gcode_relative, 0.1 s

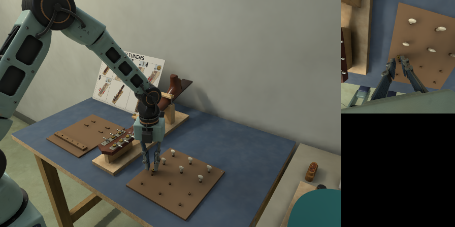R 495 -40 36, -1 1 -100, 56 -83 -1, 19. Base. Camera -5 -602 672, 64 59 -50, 67 -74 -2

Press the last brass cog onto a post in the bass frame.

G4 P0
